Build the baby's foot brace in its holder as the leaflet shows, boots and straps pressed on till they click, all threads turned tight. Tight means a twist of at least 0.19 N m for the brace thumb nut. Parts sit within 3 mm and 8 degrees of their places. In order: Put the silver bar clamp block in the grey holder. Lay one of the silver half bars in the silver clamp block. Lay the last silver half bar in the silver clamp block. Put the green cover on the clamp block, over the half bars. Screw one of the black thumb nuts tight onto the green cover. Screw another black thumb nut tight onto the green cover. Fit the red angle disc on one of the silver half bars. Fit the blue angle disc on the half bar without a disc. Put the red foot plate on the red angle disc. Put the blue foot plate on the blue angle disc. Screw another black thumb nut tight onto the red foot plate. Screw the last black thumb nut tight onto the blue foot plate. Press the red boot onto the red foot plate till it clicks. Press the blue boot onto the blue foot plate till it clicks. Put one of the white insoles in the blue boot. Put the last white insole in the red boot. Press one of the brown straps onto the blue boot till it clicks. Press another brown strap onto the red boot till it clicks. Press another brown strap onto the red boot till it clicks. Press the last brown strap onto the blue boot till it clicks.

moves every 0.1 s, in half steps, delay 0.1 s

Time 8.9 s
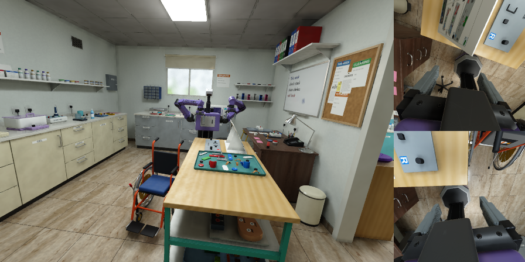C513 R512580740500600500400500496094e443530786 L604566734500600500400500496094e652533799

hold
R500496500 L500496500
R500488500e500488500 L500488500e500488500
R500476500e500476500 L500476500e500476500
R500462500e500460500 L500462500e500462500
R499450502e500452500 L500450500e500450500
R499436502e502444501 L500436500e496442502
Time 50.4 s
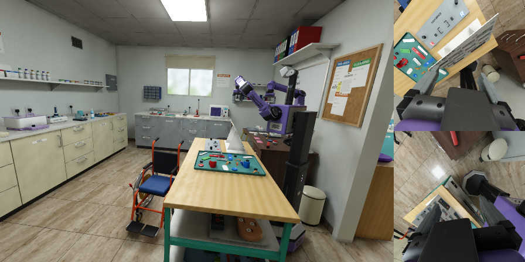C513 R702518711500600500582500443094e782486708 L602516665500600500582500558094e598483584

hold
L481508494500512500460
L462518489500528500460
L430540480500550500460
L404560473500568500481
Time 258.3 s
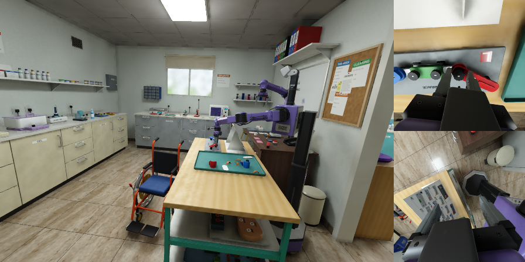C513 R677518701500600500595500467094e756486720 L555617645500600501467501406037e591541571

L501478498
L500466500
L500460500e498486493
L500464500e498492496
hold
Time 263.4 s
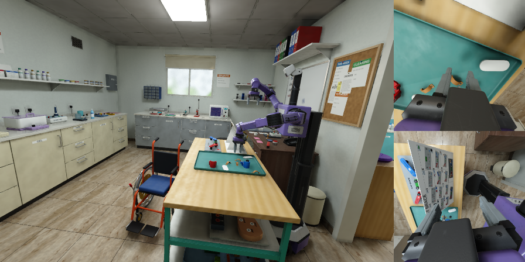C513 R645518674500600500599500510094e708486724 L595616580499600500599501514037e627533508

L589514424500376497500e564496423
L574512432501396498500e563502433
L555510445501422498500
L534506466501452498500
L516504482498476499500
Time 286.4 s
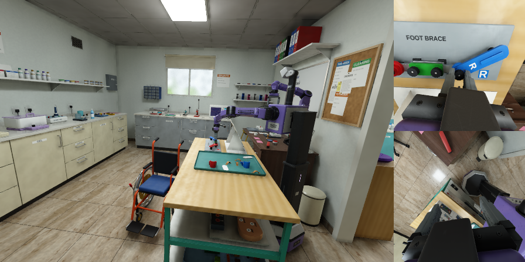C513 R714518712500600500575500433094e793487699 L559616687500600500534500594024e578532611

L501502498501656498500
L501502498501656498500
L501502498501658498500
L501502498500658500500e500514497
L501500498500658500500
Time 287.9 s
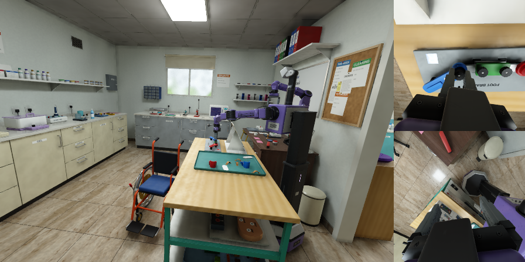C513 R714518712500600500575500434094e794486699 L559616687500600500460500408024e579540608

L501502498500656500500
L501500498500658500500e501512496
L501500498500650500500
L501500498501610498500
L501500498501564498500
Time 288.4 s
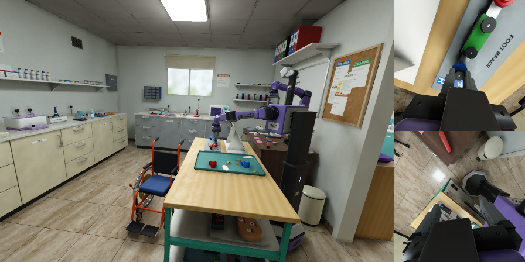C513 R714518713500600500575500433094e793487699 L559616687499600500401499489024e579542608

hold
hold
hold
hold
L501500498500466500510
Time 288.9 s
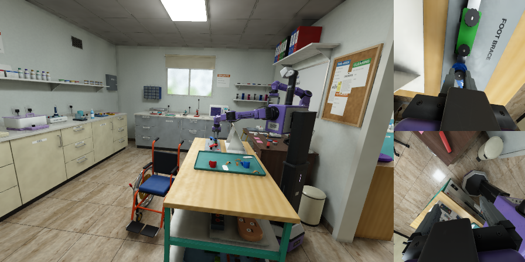C513 R714518713500600500575500433094e793487699 L559616687500600500400500508024e579542607

L501500498500430500500e500498500
L501500498500390497500
L500500500501366498500
L500500500501352498500e499492502
L499500502500346500500
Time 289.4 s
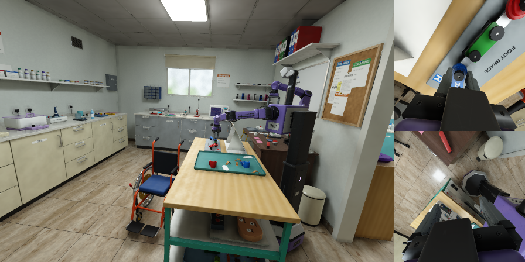C513 R714518712500600500575500434094e793487699 L559617687500600500412500452034e579541607

L500500500498344499500
L500500500500344500500e499492507
L500498500500344500500
L500500500500344500500
L500498500501342498500e499492502
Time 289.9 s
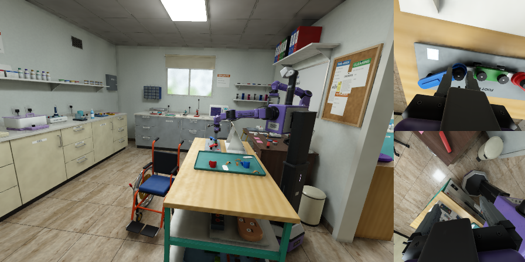C513 R714518712500600500575500434094e794486699 L559617687500600500509500400034e578539608

L500500500501342498500
L500500500500342500500
L500500500498344499500e500490506
L500500500498344499500
L500500500501344498500
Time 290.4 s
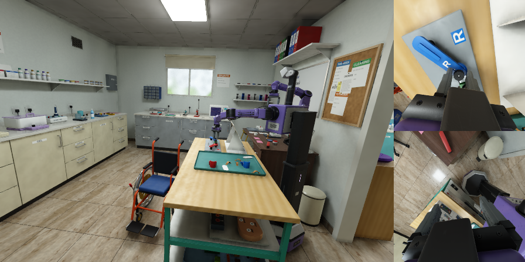C513 R714518712500600500575500433094e793487699 L559617687500600500587500451034e578537609

L501500498500344500500e500492500
L501498498500344500500
L501500498500344497500
L500500500501342498500e500488503
L500500500501342498500
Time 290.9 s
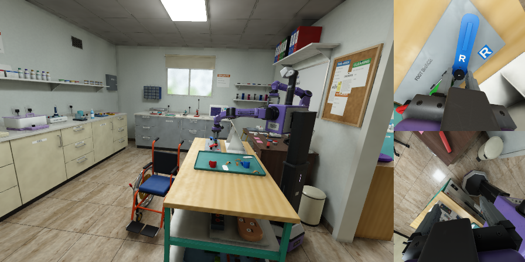C513 R714518712500600500575500433094e793487699 L559617687500600500585500552034e578535609

L500500500500344500500
L502500501500344500500e501488508
L502498501500344500500
L500498500501344498500
L500500500501344498500e500486506
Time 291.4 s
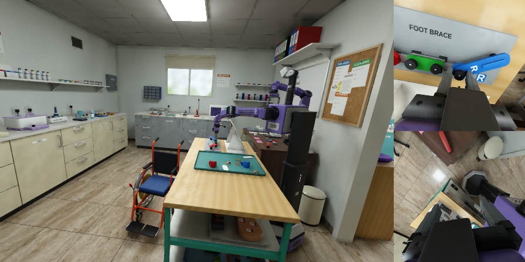C513 R714518712500600500575500433094e794487699 L559617687500600500485500599034e579531611

L498500499501344498500
L500500500498350499500e502492504
L500498500500390500500
L500500500500436500500
hold
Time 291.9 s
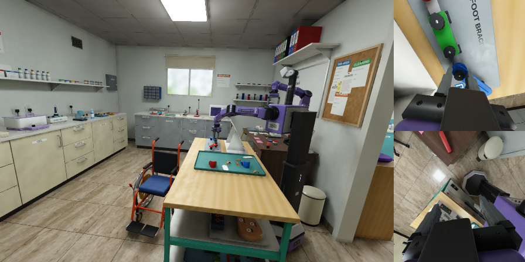C513 R714518712500600500575500434094e794486699 L559617687500600500414500551034e579530612

L500500500
hold
hold
hold
L500500500500534500466
L500500500500570500500
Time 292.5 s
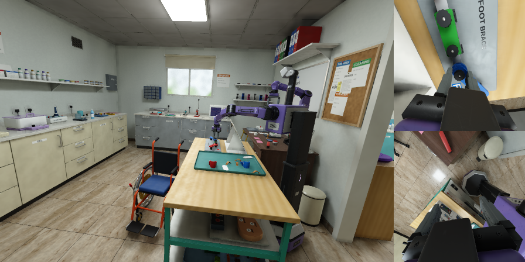C513 R714518712500600500575500433094e794486699 L559617687500600500413500549033e579529612

L501500498500610500500
L501500498500634500500e497514495
L501500498500648500500
L501500498500654500500
L501500498500654500500e501518493
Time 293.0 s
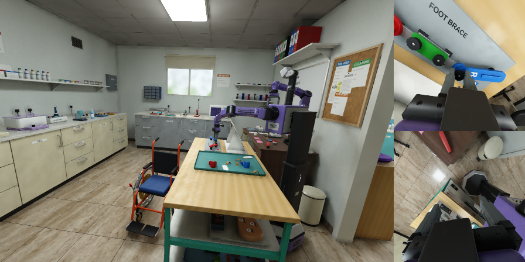C513 R714518713500600500575500433094e793487699 L559617687500600500472500596024e579531611

L501500498500656500500
L501500498500656500500
L501500498500656500500e500516494
L501500498501656498500
L501500498501656498500
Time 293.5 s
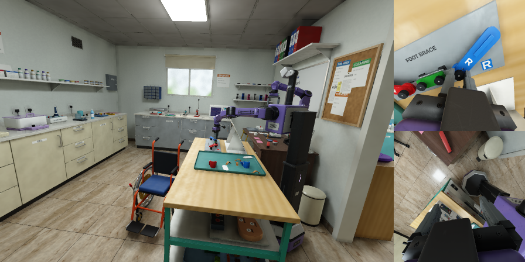C513 R714518713500600500575500433094e794486699 L559617687500600499570501571024e578534610

L501500498501658498500e500516494
L501500498500658500500
L501500498500658500500
L501500498500656500500e501516490
L501500498500656500500
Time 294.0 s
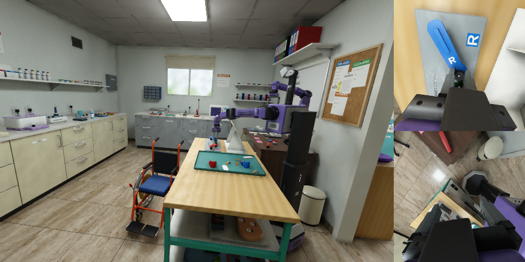C513 R714518712500600500575500434094e794486699 L559617687500600500596500473024e578536610

L501500498501656498500
L501500498501656498500
L501500498500658500500e501514493
L500500497500658500500
L500500497500658500500
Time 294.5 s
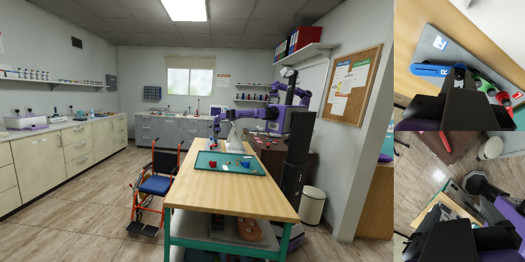C513 R714518712500600500575500433094e794487699 L559617687500600500523500403024e578538609

L500500497500656500500
L501500498500656500500e501512496
L501500498500656500500
L501500498500656500500
L501500498501656498500e501514496
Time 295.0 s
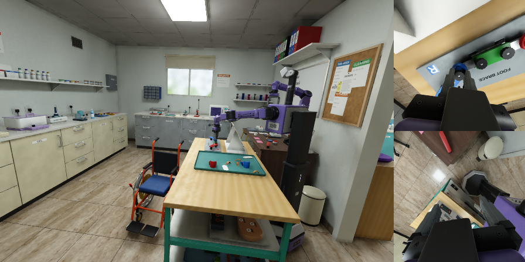C513 R714518712500600500575500434094e794486699 L559617687500600500426499433024e579541608

L501500498501650498500
L501500498501610498500
L501500498501564498500
hold
hold
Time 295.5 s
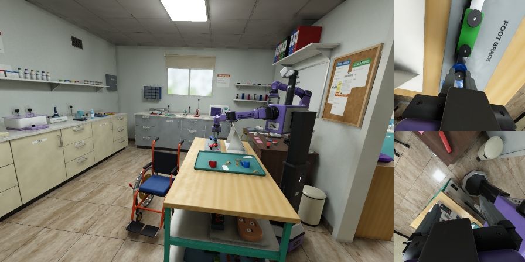C513 R714518713500600500575500434094e794486699 L559617687500600500400500506024e579542608

hold
hold
L501500498500466500510
L501500498501430498509
L500498500501392498500e499494502
L500498500501368498500
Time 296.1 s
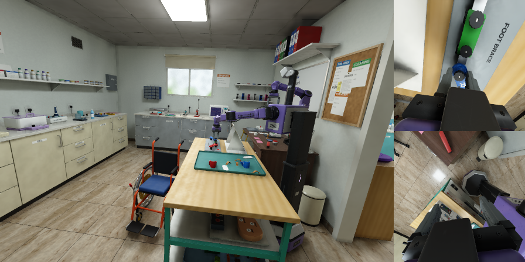C513 R714518712500600500575500434094e794486699 L559617687500600500400500494034e579542608

L500500500500354500500e499496504
L500500500500348500500
L500500500500344500500
L500500500500344500500e499492507
L500500500498344499500
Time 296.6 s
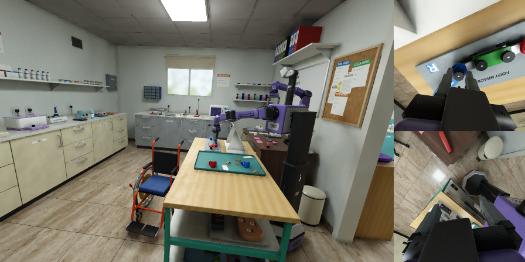C513 R714518712500600500575500434094e794487699 L559617687500600500447500415033e579540608

L500500500500344497500
L500500500500344500500e500492500
L500498500500344500500
L501500498500346500500
L500498500500346500500e500490500
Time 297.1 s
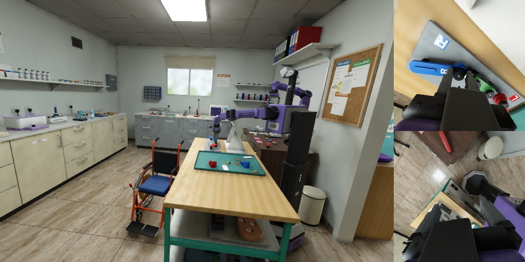C513 R714518712500600500575500433094e794487699 L559617687500600500548500413033e578538608

L502500501500346500500
L500500500500344500500
L500500500501344498500e499488507
L500500500501344498500
L500498500501344498500e500492500
